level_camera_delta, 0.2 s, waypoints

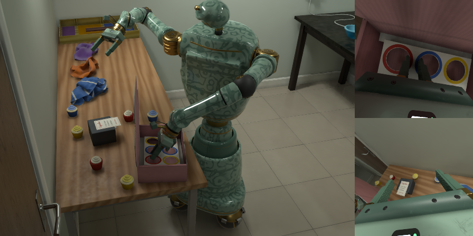R -357 729 1653, -57 50 -66, -71 12 70, 110. L -92 1026 1242, -54 83 -13, -7 11 99, 21. Base. Camera 1083, 1 56 83, 100 -1 0

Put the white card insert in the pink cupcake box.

R500500500500500500500 L498525496509501496499 B500500500
